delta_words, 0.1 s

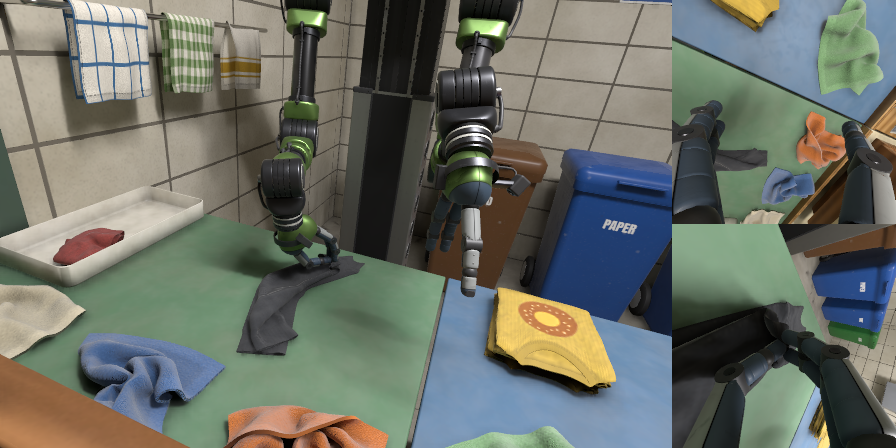R 19 438 748, 62 67 40, 56 -74 37, 0, tips 0 -6 146, 12 6 148, -12 6 147. L 186 262 461, 0 99 -14, -2 -14 -99, 126, tips 0 75 145, 12 -74 147, -12 -74 147. Base. Camera 1273, 4 43 90, 100 -8 0

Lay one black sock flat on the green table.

R left 2 down 3 near 1 tipaway 1 tipright 1t500513494i500488495m500490495 L right 0 B500500500
